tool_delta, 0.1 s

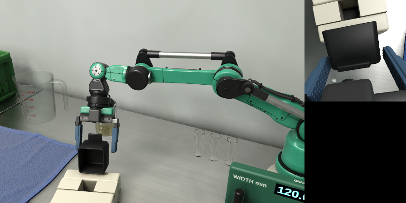R -133 471 656, -5 89 -45, -99 0 11, 76. Camera 1475, 0 47 88, 100 0 0

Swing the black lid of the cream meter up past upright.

R510500481496498498500
